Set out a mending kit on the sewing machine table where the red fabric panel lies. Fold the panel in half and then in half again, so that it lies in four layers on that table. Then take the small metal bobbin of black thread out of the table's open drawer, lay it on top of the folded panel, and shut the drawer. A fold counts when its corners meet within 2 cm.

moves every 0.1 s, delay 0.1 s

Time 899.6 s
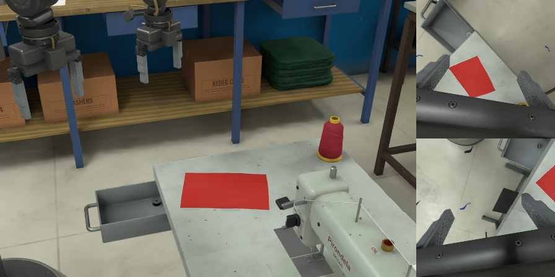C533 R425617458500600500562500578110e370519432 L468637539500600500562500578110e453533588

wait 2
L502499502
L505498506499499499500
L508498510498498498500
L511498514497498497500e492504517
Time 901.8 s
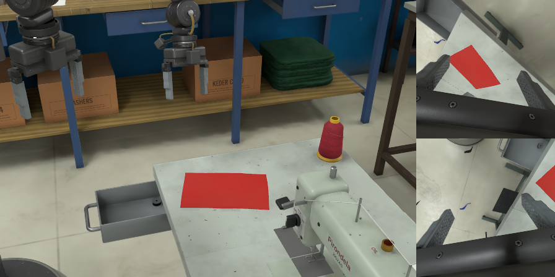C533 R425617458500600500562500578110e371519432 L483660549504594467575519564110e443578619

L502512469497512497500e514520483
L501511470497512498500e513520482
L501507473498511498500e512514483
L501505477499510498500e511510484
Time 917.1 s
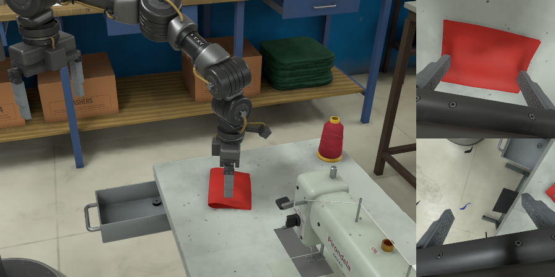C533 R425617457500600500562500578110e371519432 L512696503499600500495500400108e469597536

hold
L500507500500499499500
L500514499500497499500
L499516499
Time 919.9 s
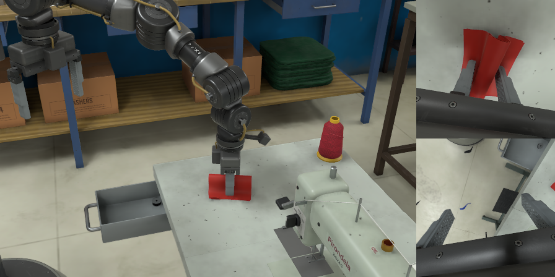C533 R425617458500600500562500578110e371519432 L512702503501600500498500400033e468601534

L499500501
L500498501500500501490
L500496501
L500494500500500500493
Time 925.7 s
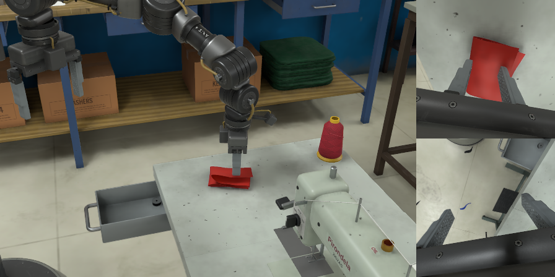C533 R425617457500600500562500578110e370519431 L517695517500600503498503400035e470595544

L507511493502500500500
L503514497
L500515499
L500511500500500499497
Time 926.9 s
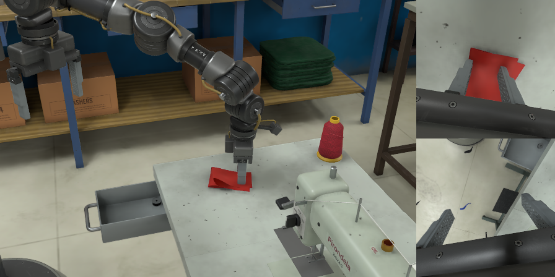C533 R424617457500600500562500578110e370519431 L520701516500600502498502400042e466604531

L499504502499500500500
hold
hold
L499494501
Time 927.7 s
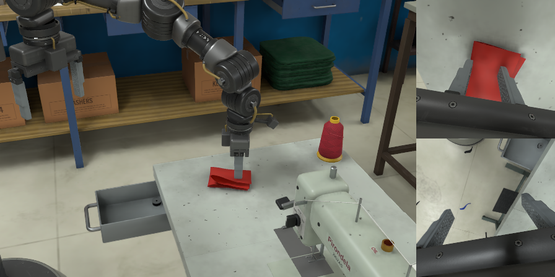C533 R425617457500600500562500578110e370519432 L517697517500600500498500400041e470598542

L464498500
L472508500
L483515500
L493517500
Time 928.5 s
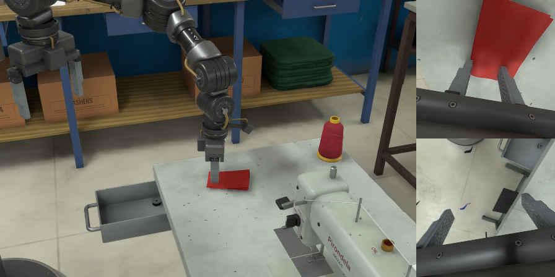C533 R424617458500600500562500578110e370519432 L502701517500600500498500400042e470599556

hold
L500495500
L499483500
L500467500
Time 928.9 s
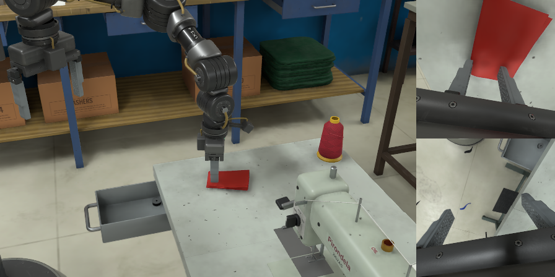C533 R425617458500600500562500578110e371519432 L502700517500600500498500400041e470598556

L497458500500499499497
L484464499502497496500e502479516
L469477500504494492496e500486517
L457492500505491489500e499497511
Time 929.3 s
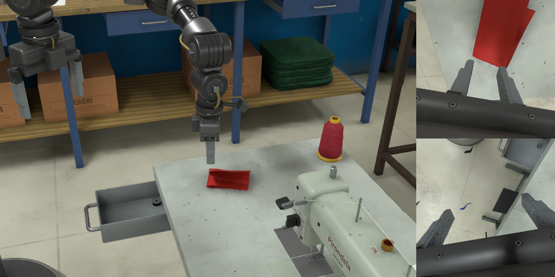C533 R425617458500600500562500578110e371519432 L498685516504600502501502400037e471590562

L452502499505490488500e501499496
L451507498505490488500e503496477
L451507498505489487496e504493459
L451508499506489487500e503493441
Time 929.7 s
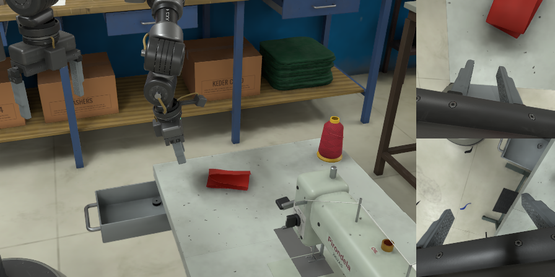C533 R425617458500600500562500578110e370519432 L478686516521597511516508402033e471588561

L453510499506490488500e498497427
L460519500505491490500e490506424
L469530501504493492500e486521439
L481537501502495496500e486532466
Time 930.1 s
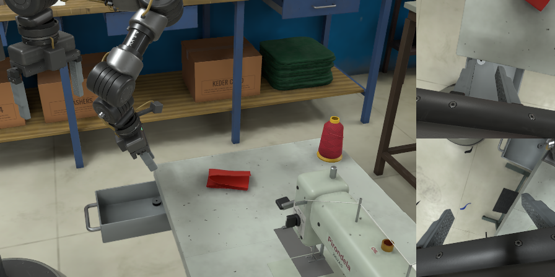C533 R425617457500600500562500578110e371519432 L460692516535591522530511405033e470588533

L492539501
L498532501500499500500e493528501
L499523501e495521503
L499511499e497511502
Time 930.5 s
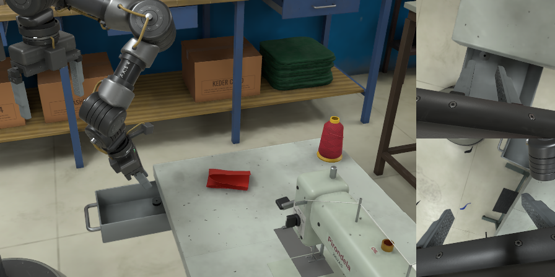C533 R425617458500600500562500578110e370519432 L456707516536590524534512407033e466600525

hold
hold
hold
L504509503
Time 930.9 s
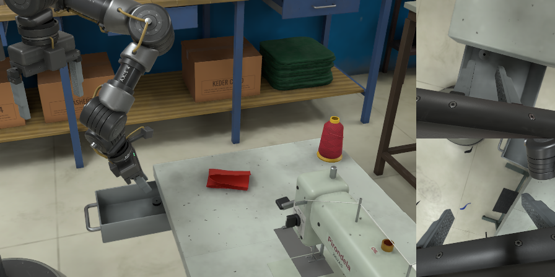C533 R425617457500600500562500578110e370519432 L456708516536590524534512407033e465603525

L508519505
L510527507500500499500e497522517
L510529507499501499500e495527524
L509525507e496523524
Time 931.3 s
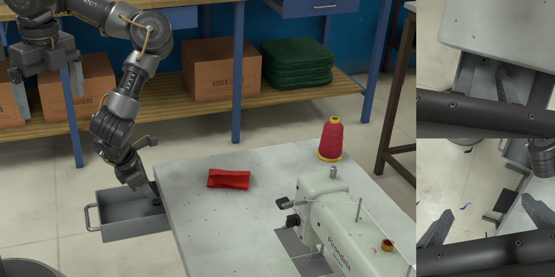C533 R425617457500600500562500578110e370519432 L459717518537590524534512407033e464608529

L508518505e497515516
L506513503e497511510
L504510502e497508508
L502506502500500500500e498505505
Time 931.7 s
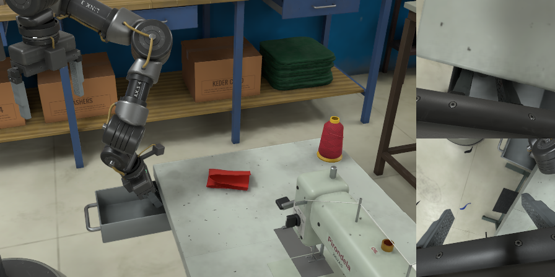C533 R425617458500600500562500578110e370519432 L462724520537590523533511406033e463616536

hold
hold
L499499500500500500495
hold
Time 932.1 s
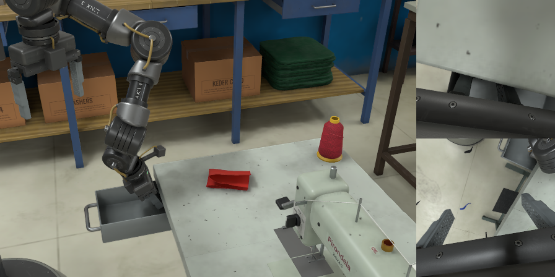C533 R425617458500600500562500578110e371519432 L463726520537590524533511406033e462617537

L500500499500500500495
L500500500500500500495
L500500500500500500495
hold
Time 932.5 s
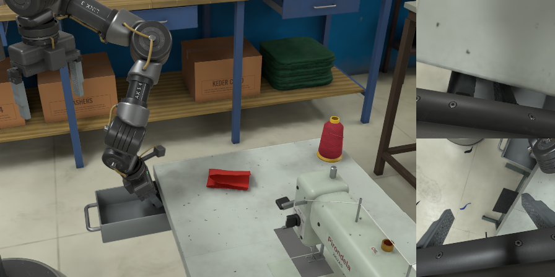C533 R425617458500600500562500578110e371519432 L463726520537590524533511406025e462617537

L500500500500500500495
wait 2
L496491498
L492481495
L488471492
L486462491e507478484
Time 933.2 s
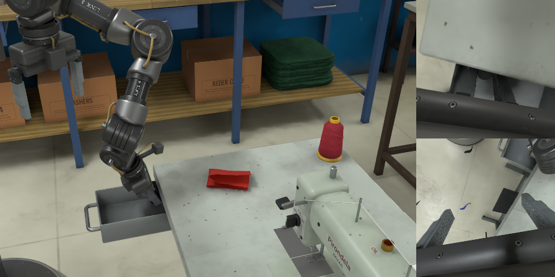C533 R425617458500600500562500578110e371519431 L461722519537590523533511406024e463615537

L488455492e510463475
L493451495e509452470
L496448497e508446473
L500448499e506444479
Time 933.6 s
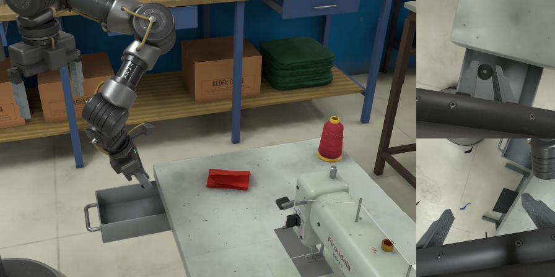C533 R425617457500600500562500578110e371519432 L457704516537590523533510406024e466602528

L513453500500499500500e508448499
L528462500499500500500e510457520
L541478500498501500500
L550492500497501499500
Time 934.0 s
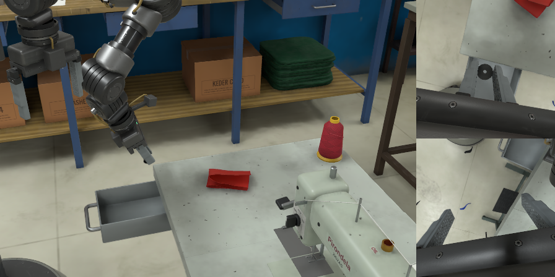C533 R424617457500600500562500578110e370519432 L462684516537590522533510406024e470580528

L555498500497501499500
L554499499497502499500e505503540
L554499498496502499500e503508539
L553500500496502498500e500513534
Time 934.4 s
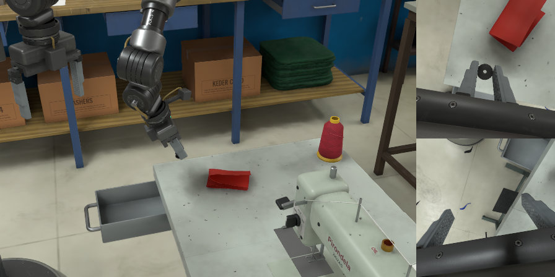C533 R425617458500600500562500578110e370519432 L484682516538591518531506405024e472577544

L551501500e501510524
L547501500497501499500e500504513
L535500499498501499500
L523499499498501499500
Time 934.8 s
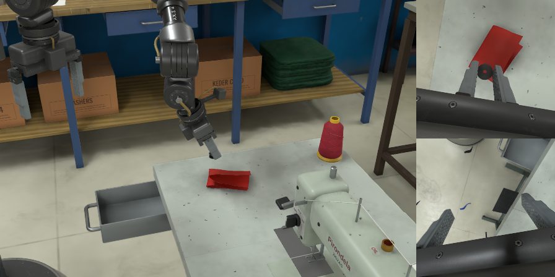C533 R425617458500600500562500578110e371519431 L505683516539591514530501404024e472581554

L511500499
hold
hold
hold
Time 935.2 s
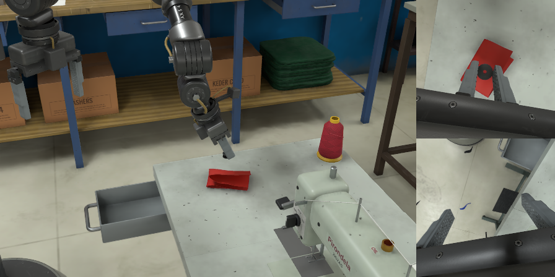C533 R425617458500600500562500578110e371519431 L511682516540591512529500404024e472581554

hold
hold
L499500499
hold
hold
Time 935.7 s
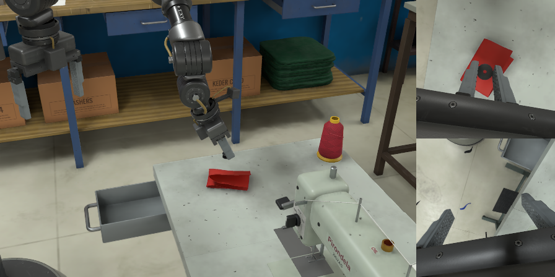C533 R425617458500600500562500578110e371519431 L511683516540591512529500404024e472581554

hold
L499508498
L499516495
L500523494501500499500
L501524493
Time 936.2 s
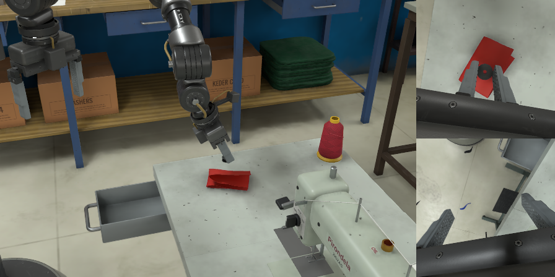C533 R425617458500600500562500578110e371519431 L511686515540591512529500404024e472583552

L500522494
L499518495
L499514496
L499511497
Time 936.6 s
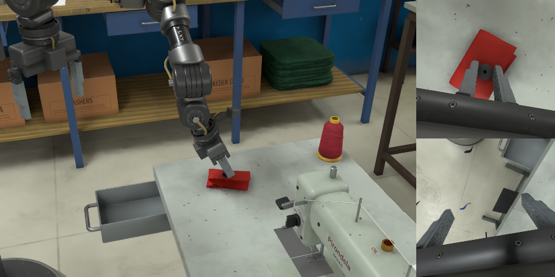C533 R425617457500600500562500578110e371519431 L511695512541590513529500404024e471590547

L499506498
L500502499500500500512
hold
hold
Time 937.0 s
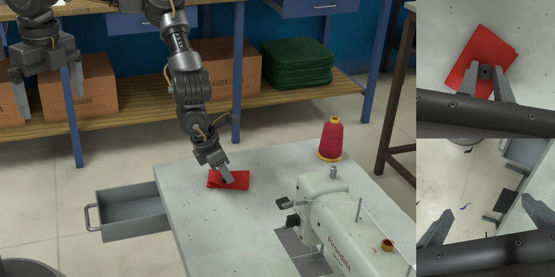C533 R425617458500600500562500578110e371519431 L511698511541590512529500404024e471592546

hold
hold
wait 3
L500499501
hold
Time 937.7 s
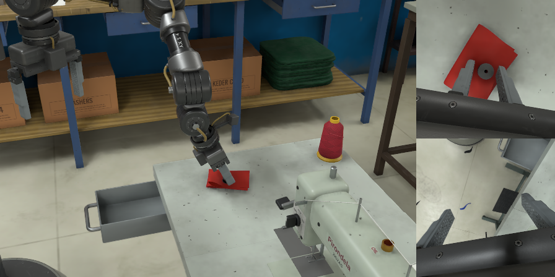C533 R425617458500600500562500578110e371519431 L511698511541590512529500404036e471592546

hold
L500500500
hold
L500499500
L500491500
L499481499499501501500
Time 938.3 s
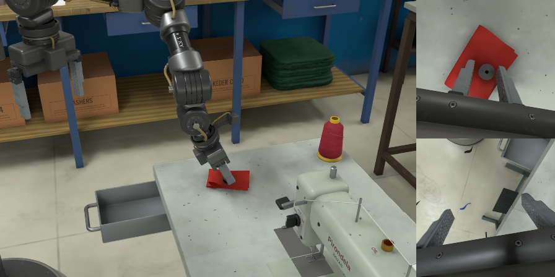C533 R425617458500600500562500578110e371519431 L511698512541590513529500404036e471592546

L495469498
L488465498498503501496e504473516
L471477496495507501500
L455494495493510502495
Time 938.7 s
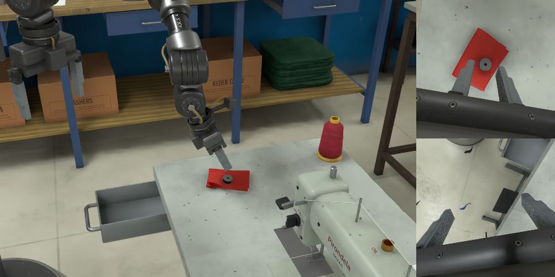C533 R425618458500600500562500578110e371519432 L508686511540591508525498403036e472584551

L447503494491512502500
L446506494490512502496
L445506493490512502500
L446505492490512503500
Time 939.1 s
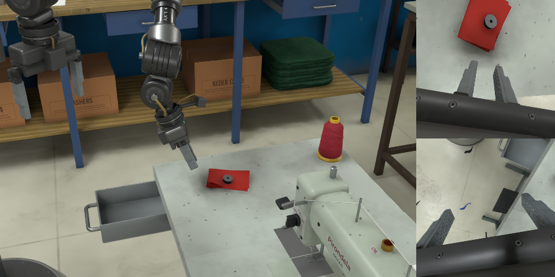C533 R425617458500600500562500578110e370519432 L486686508538592490509485402027e472584562

L446505493491513503500e495510520
L445505493491513502495e495513519
L445505493490513502500e493517522
L444505494490513503500
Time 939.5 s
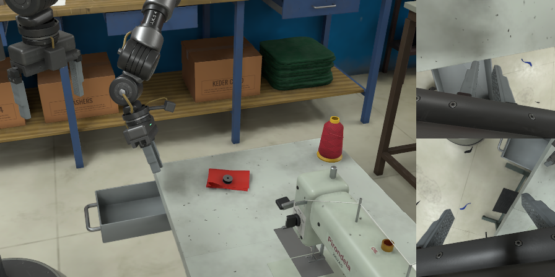C533 R425617457500600500562500578110e370519431 L463688504532590471491472404022e470588571

L446504494490512502500
L444504493490512502496
L444504493490513502500
L445504494490513502500
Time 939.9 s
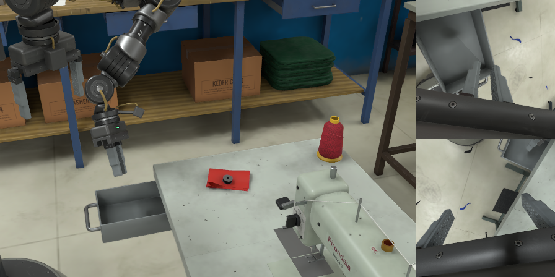C533 R425617458500600500562500578110e371519431 L440690501522586454476459412018e465599580

L447507494490512502500
L449511494490512502496
L453520494491510501500e476543504
L460530495493508501500
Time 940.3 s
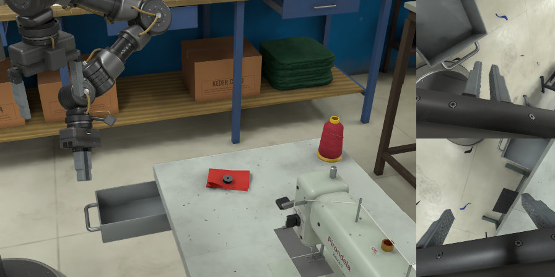C533 R425617458500600500562500578110e371519431 L417693499511579440463447424014e456616587

L470539495495506501500
L479544496
L486545498499501500500
L490542499
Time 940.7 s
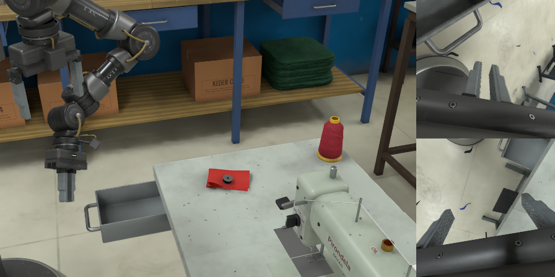C533 R425617458500600500562500578110e371519431 L406710497506576435459443429014e447631584

L494533499
L496523499e494512490
L498511499
hold
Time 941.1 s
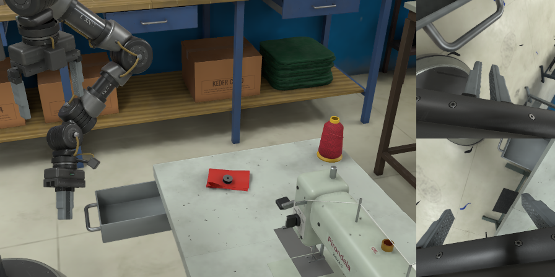C533 R425617458500600500562500578110e371519432 L404723496506576435459442430014e442639580

L500500500
hold
L501500500
L508500502
L516500504
L521500505500500499500
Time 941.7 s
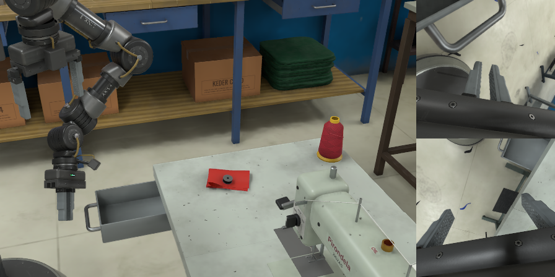C533 R425617458500600500562500578110e370519431 L405723497506576435459443429014e443639579

L524501506501500498500
L531501508503498494500
L540500511505496490500
L546501513507495487500e507489504
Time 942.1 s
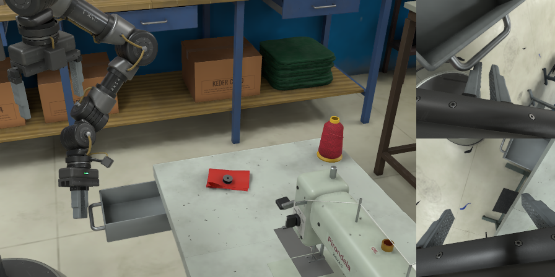C533 R425617458500600500562500578110e370519431 L413723499508576436457444429014e446634582

L550501514508494486500e507490502
L550500514508494485500e505492502
L548498514507495486500e504493503
L542498512505496489500e505491503
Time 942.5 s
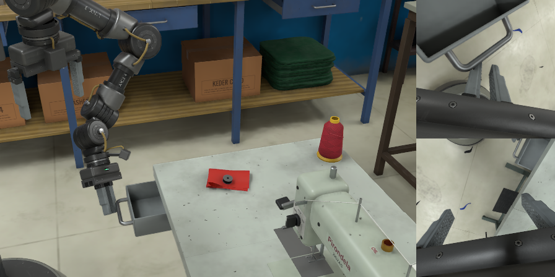C533 R425617457500600500562500578110e370519432 L435724505529579447454463419014e448630583

L535498510503497493500
L525498507
L518498505
L513499504
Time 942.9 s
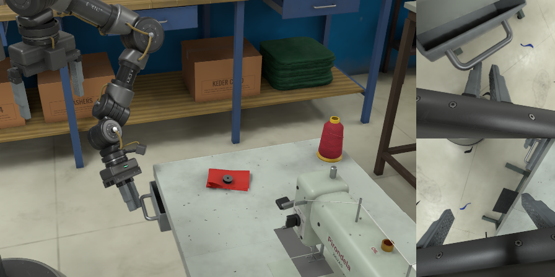C533 R425617458500600500562500578110e371519432 L450724510539578452454472416014e450626584

L509499503
hold
hold
hold
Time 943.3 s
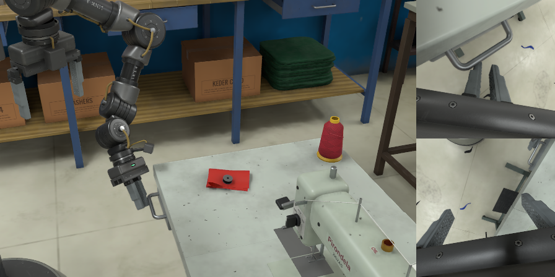C533 R425617458500600500562500578110e371519431 L454724511539578452454472416014e451625585

L500499500
L501499500
hold
L502499501
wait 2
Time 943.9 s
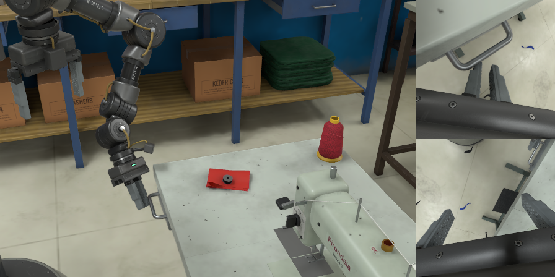C533 R425617458500600500562500578110e371519431 L454724511539578452454472416014e451624586

L501499500
L502499501
hold
hold
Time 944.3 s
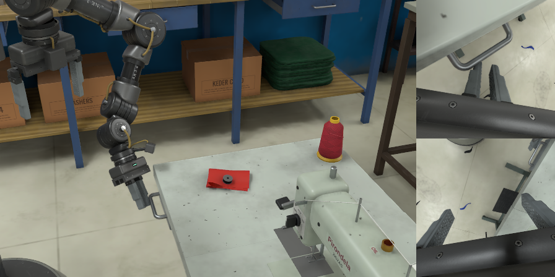C533 R425617458500600500562500578110e371519431 L455724511540578452454472416014e451624586

L501499500
L502499501
hold
L502499501
hold
L503499501
hold
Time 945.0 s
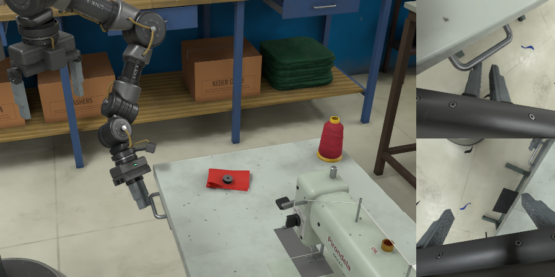C533 R425617457500600500562500578110e371519431 L455724511539578452454472416014e451624586

L504499501
hold
hold
L505499501
hold
L500500500500500500500
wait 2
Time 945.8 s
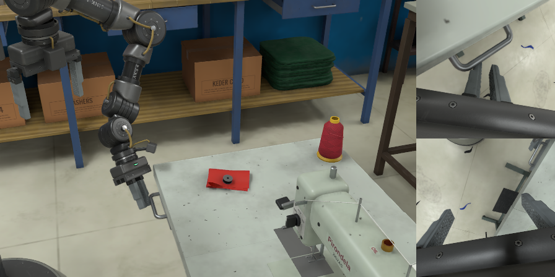C533 R425617458500600500562500578110e371519432 L455724511538579452454471416014e451624586

hold
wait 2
L494498499501499498500
L486496497501499498513
L478488494501500499500
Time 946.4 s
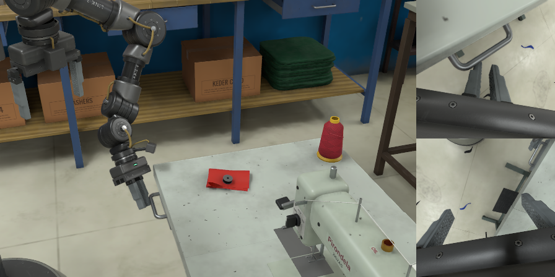C533 R425617458500600500562500578110e371519431 L455724511539579452454471416014e451624586

L476480494501500499537
L480468495
L488460496500500500539
L493459497
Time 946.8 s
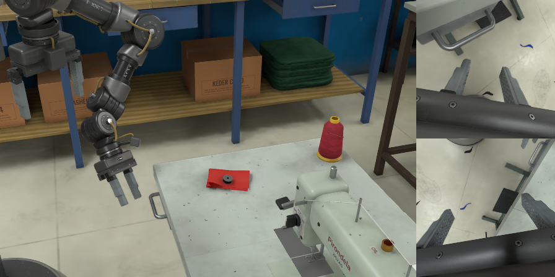C533 R425617458500600500562500578110e371519431 L446717509541579454454474415049e450625587

L494463498500500500520
L495472498e504490504
L497481498
L499491499
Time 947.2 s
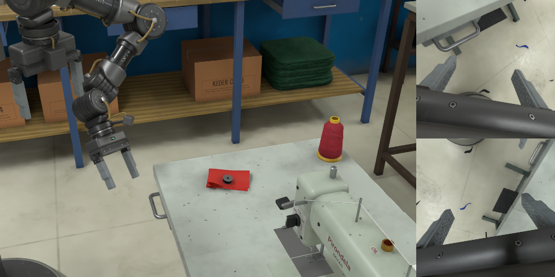C533 R425617458500600500562500578110e371519431 L443699508541579454454474415090e452619591

hold
hold
hold
hold
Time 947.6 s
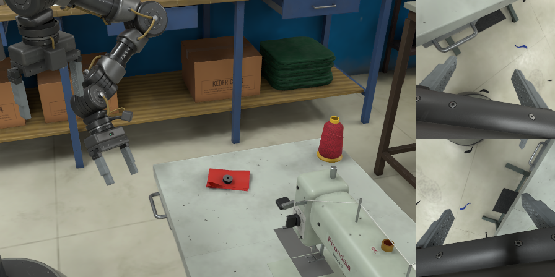C533 R425617458500600500562500578110e371519431 L443697508541579454454474415090e452618591

hold
hold
hold
hold
